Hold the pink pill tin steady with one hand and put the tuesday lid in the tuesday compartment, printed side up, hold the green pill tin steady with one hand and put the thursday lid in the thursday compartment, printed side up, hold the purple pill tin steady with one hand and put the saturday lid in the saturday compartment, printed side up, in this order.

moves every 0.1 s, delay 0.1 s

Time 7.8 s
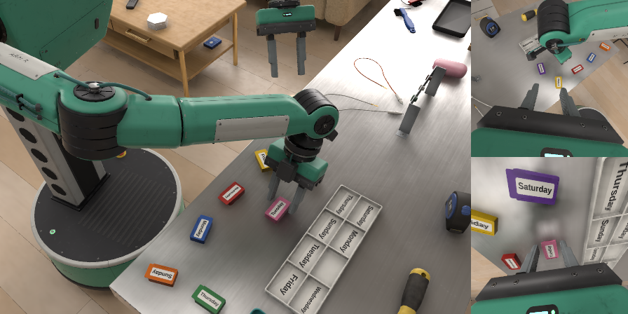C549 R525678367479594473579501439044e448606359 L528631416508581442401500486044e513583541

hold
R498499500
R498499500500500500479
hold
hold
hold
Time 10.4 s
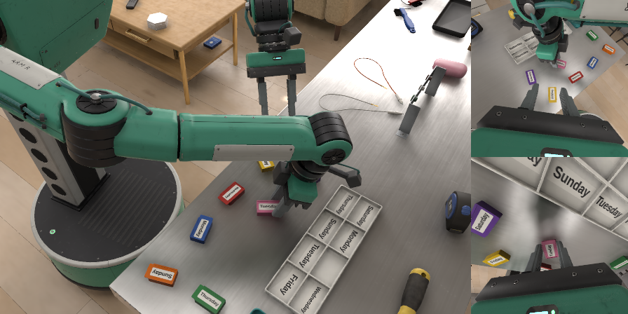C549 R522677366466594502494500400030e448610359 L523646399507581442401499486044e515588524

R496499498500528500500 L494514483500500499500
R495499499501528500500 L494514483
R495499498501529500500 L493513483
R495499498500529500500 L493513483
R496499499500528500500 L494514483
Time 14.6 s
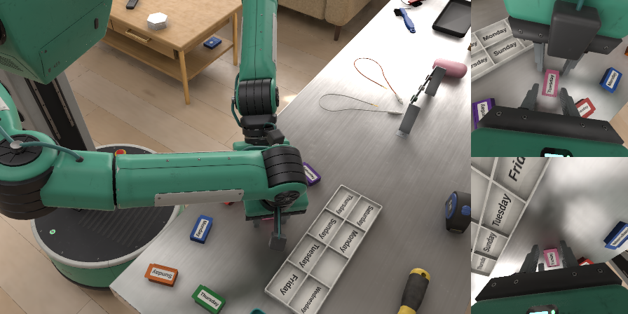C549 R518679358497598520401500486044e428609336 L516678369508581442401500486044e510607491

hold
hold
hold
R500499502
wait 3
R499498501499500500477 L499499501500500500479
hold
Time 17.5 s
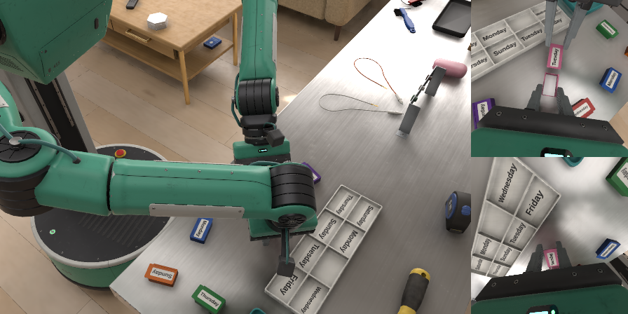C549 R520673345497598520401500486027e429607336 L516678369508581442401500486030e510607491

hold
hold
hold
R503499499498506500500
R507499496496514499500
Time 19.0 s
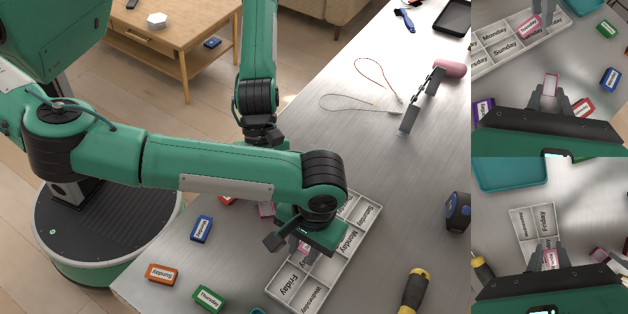C549 R532671335499600498420500560027e440604348 L516678370508581442401500486030e510607491

R497504499
R497508499500501500500
R498510499
R498508500
R499505501499500500500
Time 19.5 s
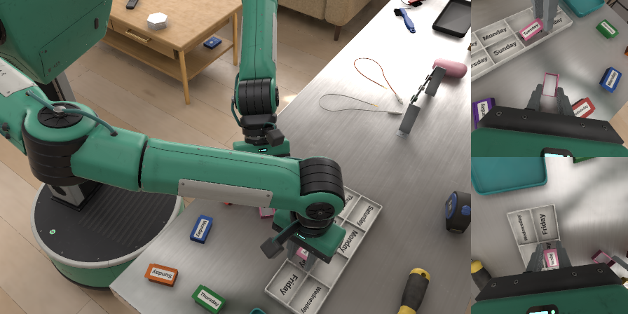C549 R531675334499600498420500561027e440606348 L516678370508581442401500486030e510607492

hold
hold
R498498501
hold
hold
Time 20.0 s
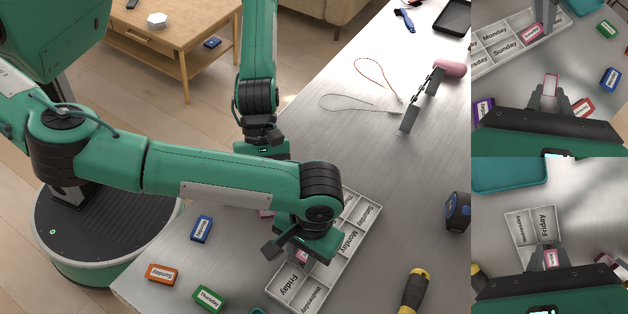C549 R531676334499600497420500561027e440606348 L516678370508581442401500486030e510607492

R499499502500500500510
R499499502500500500509
hold
hold
hold
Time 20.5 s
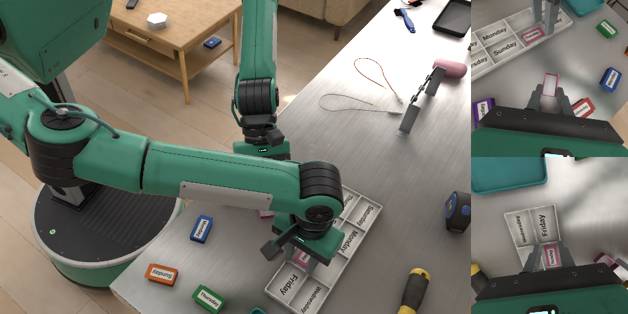C549 R531676334499600498420500561036e440607348 L516678370508581442401500486030e510607492

hold
R499494501500500500508 L500499501500500499514
R498488502
R497484505501497499500
R494484509503493498500 L499498501
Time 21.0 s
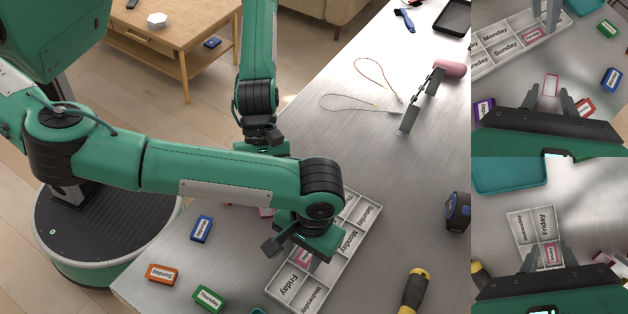C549 R531673334499600498420500560044e440605347 L516678370509581442401501486044e510607491

R489489520507484497500 L499494501
R485495531511474495500 L498488501
R481498538514469494500 L496482504499498500500
R480499540516467495500 L492479509499495500500
R481500539515468498500 L480483521497489500500e505487515
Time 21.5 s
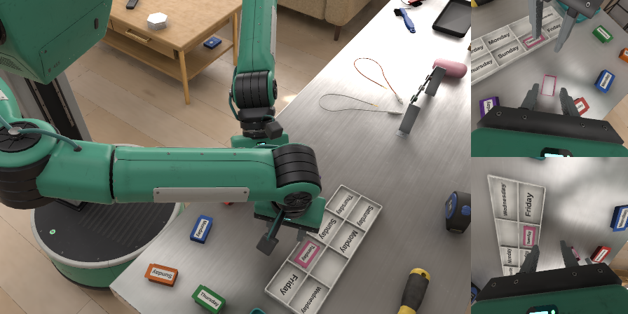C549 R524670348504599517403500523044e430604337 L515672370510581442401501484044e511604492

R483500535514472500500 L467490531496483499500e506491520
R489499524510481500500 L460494539495478498500e505501518
R494499512505491500500e504503504 L459494539494477498500e503508513
R497499505502497500500 L467495530495482498500
L479496520497488498500
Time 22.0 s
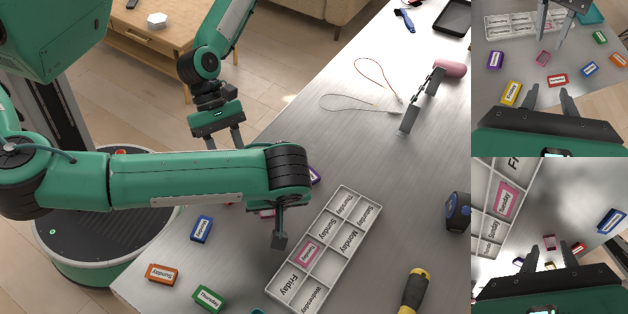C549 R518670361495594534401500486044e428609336 L497667388532575442412500452044e514601502

L489499511499493499500
hold
hold
hold
R498502502
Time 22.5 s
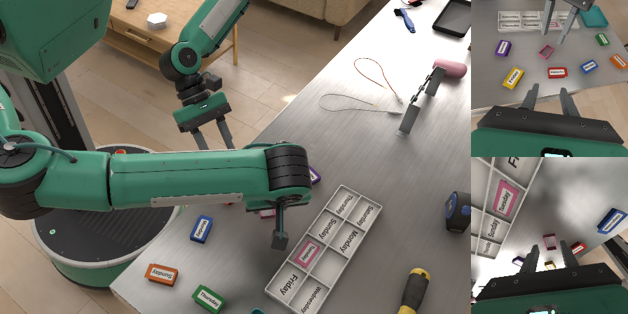C549 R518670361495594534401500486044e428609336 L493667391538574444417500444044e514603502

R498507503
R498512503499501500500
R499515503
R499514503
R499509502
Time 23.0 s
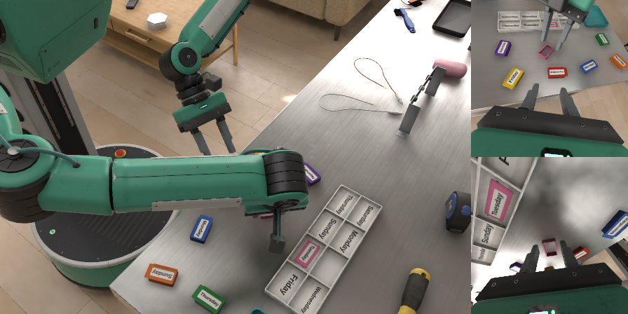C549 R518676362496594534401500487044e428611336 L493667391538574444417501444044e514603502

R499503501
hold
hold
R500499501500500500479
hold
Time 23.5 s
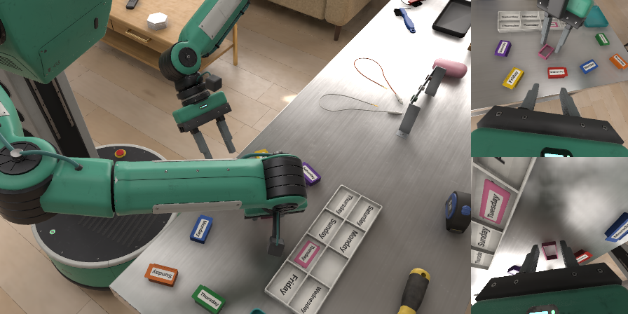C549 R518678362496594533401500487041e428612336 L493667391538574444417501444044e514603502

hold
hold
R499499501500500500493
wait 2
R499498502500496500500 L499500501
R500497502500490500500
R502497503500481500500
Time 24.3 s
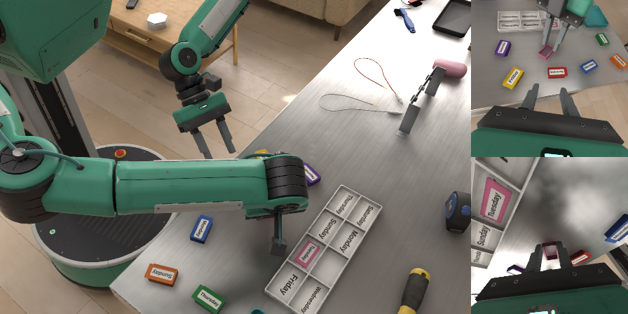C549 R518678362494594534402500483030e428612336 L493667391538574444417501444044e514603502

R502498504500475500500
R502499504499472500500
R502499504499471500500 L499499501500500501500
R502498504500471500500
R502498503500472500500
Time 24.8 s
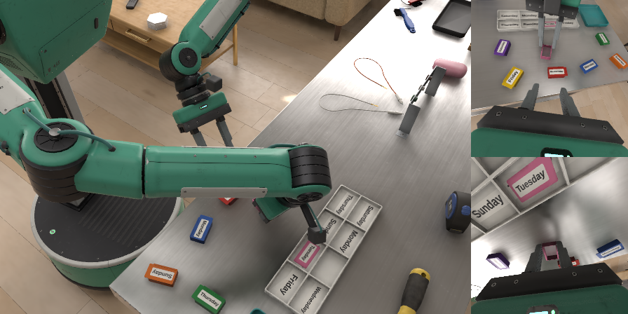C549 R519678363479594527421500438030e438612345 L493667391537574444417500444044e514603502

R502499503499472500500
R502499504500471500500
R502498504500471500500
R502498503500471499500
R502499503500471499500
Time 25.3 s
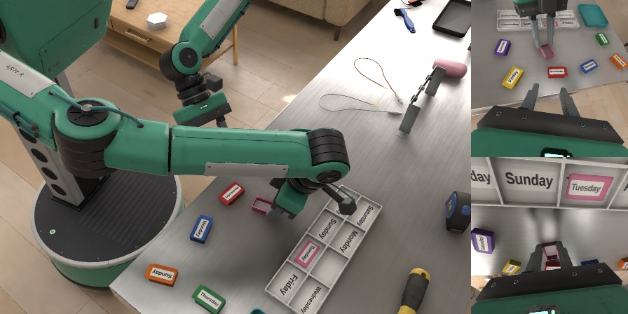C549 R521677365468594512465500406030e446612356 L493667391537574444417500444044e514603502

R502499503499472500500
R502499504499472500500
R502499503500471500500
R502499503500471500500
R502499503500471500500
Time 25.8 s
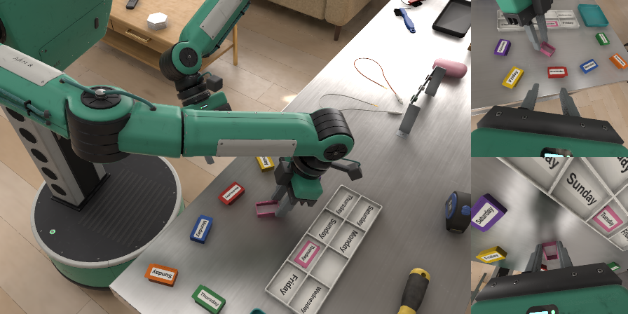C549 R523678366466594494519500402030e450610361 L493667391537574444417500444044e514603502

R502499503500472500500
R502499503500472499500 L499499501500501500500
R501500503500472499500
R501501503500473500500
R501501503500479500500
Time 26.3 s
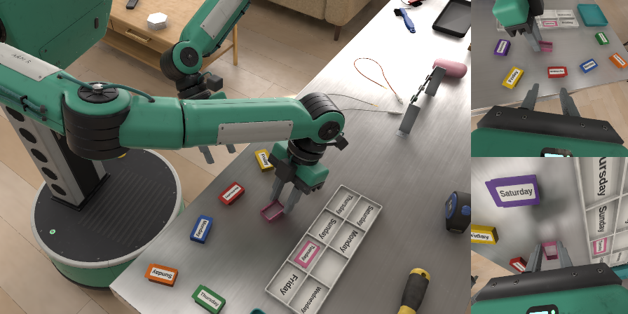C549 R525678367475594477567500426030e449607361 L493667392537574444416500445044e514603503

R501501502500486500500
hold
R499501500500498500500
hold
hold
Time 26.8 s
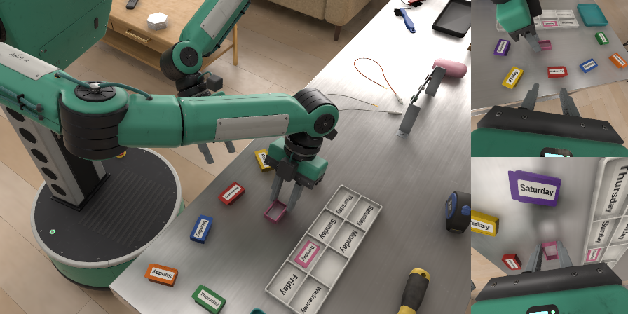C549 R525678368479594473580500440030e449606360 L493667392537574444416500445044e514603503

hold
hold
R499501500 L499499500
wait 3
R499499500500500500500
hold
L499499500
hold
R499499501500500500514
hold
hold
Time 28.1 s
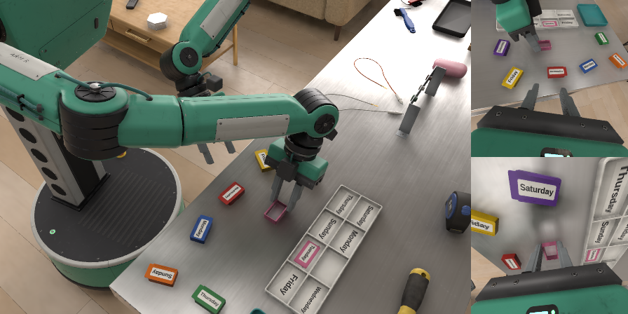C549 R525678368479594473580501440033e449606360 L493667391537574444416500445044e514603502

hold
L499499501
L497499503
R499497500 L495498506501500501500
R499493500500501499500 L493497509
R498486500500502499500 L491496511501499500500
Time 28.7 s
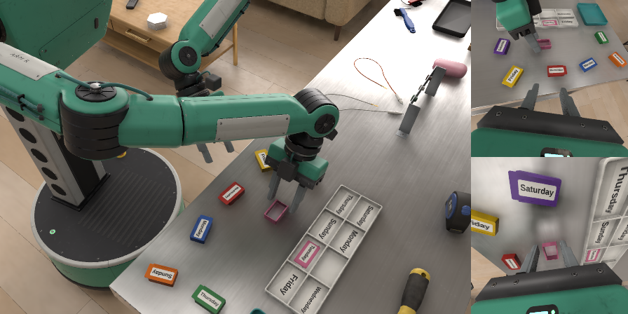C549 R525678368479594473580501440044e449606360 L492667392536575444416500445044e514603503

R496479497501502499500 L490496511502499501500
R492475490502507498500 L491496508
R486476479504518496500 L492497501
R481479471506527494500 L493498492
R478481465506533493500 L495499478e494499478
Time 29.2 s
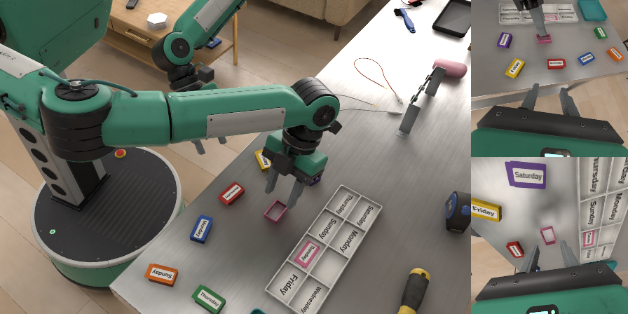C549 R522668363479595479570499429044e444601353 L488665396536576446417500445044e514602504

R477483462504537494500 L497499466e491499469
R475489459502538497500 L499499454e487503461
R474497456500538501500 L501500447499500499500e484508457
R473507453500538506500 L501500444498500498500e481508456
R472513450501537510500 L501500447e480507460
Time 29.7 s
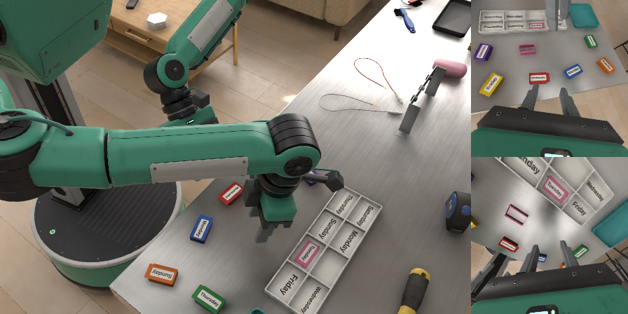C549 R510661341480598499510501400044e428600336 L487666376536576446417500444044e508603486

R471519449502537512500 L501501455498500499500e480509464
R475517455503533511500 L501499467e485506476
R481512467503524508500 L501498483
R488507481502515505500 L501498496
R494502494
